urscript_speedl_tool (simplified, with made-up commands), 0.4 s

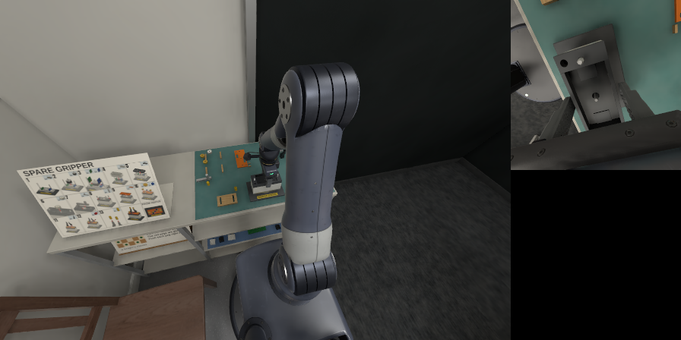R 56 629 447, 0 100 0, -21 0 98, 66. Base. Head -13 52. Camera 732, 1 79 62, 100 -1 0

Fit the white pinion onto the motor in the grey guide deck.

speedl(in_tool([0.046, 0.053, -0.079, -0.06, -0.03, -0.16]), a=5)
rq_move(167)
set_base([0.000, 0.000, 0.000])
set_head([0.00, 0.00])
